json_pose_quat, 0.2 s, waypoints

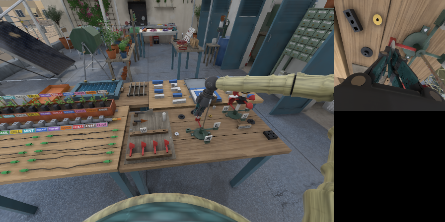R 756 -210 108, -3 21 -98, -99 -12 0, 5. Base. Camera 134 0 677, 75 0 -66, 1 -100 0
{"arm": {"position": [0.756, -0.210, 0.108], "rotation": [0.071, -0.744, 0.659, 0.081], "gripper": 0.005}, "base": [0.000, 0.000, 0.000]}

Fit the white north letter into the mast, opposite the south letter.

{"arm": {"position": [0.756, -0.210, 0.098], "gripper": 0.000}}
